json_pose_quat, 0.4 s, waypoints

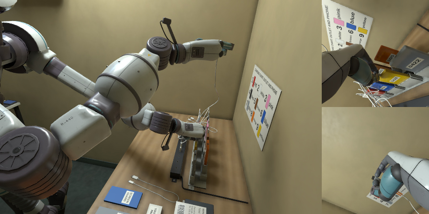R 902 -108 629, 70 71 -1, 71 -71 -1, 2, tips 24 42 133, 27 73 135, 9 55 79. L 871 -65 181, 36 55 -75, -93 23 -29, 0, tips 19 -44 153, 25 -65 155, 9 -55 84. Base. Camera 610 -799 718, 10 89 -44, 99 -10 2
{"right": {"position": [0.902, -0.108, 0.629], "rotation": [0.272, -0.658, -0.271, -0.648], "gripper": 0.002, "thumb": [0.024, 0.042, 0.133], "index": [0.027, 0.073, 0.135], "middle": [0.009, 0.055, 0.079]}, "left": {"position": [0.871, -0.065, 0.181], "rotation": [0.341, -0.614, 0.705, 0.095], "gripper": 0.000, "thumb": [0.019, -0.044, 0.153], "index": [0.025, -0.065, 0.155], "middle": [0.009, -0.055, 0.084]}, "base": [0.000, 0.000, 0.000]}

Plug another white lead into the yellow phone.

{"right": {"position": [0.903, -0.108, 0.628], "rotation": [0.272, -0.659, -0.271, -0.647], "gripper": 0.000, "thumb": [0.025, 0.050, 0.130], "index": [0.028, 0.065, 0.131], "middle": [0.009, 0.056, 0.079]}, "left": {"position": [0.871, -0.065, 0.179], "rotation": [0.341, -0.614, 0.705, 0.096], "thumb": [0.023, -0.060, 0.148], "index": [0.028, -0.048, 0.149], "middle": [0.009, -0.055, 0.081]}}
